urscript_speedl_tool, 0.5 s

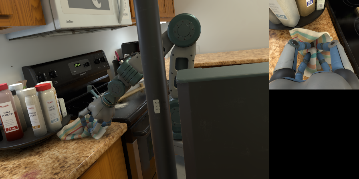R -237 343 868, -62 68 40, 79 52 33, 35, tips 0 -28 157, 25 0 156, 0 26 156, -27 0 156. Base. Camera 1297, -3 24 97, 99 14 0

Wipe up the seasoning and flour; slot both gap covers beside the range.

speedl(in_tool([-0.003, 0.003, 0.011, 0.00, 0.00, 0.00]), a=5)
rq_move(255)
set_thumb([0.000, 0.054, -0.031])
set_index([-0.081, 0.000, -0.053])
set_middle([0.000, -0.081, -0.054])
set_ring([0.081, 0.000, -0.055])
set_base([0.000, 0.000, 0.000])
